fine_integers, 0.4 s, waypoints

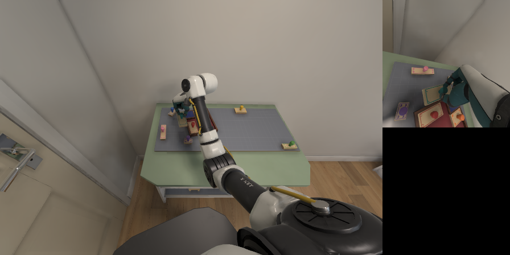R 589 -193 129, 0 0 -100, 79 61 0, 6, tips 15 31 124, 16 60 125, 6 44 66, -10 40 58, -21 40 53. Base. Camera 98 -32 622, 60 -26 -76, -38 -93 2
58867,-19341,12851,13856,28193,4,583,1455,3079,12443,1560,5958,12546,637,4366,6601,-961,4016,5828,-2129,3972,5278,0,0,0

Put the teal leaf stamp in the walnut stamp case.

61892,-31072,13821,14274,28019,25,0,1603,3812,12278,1707,5239,12295,634,4413,6426,-969,4075,5774,-2083,3964,5278,-29,-47,0
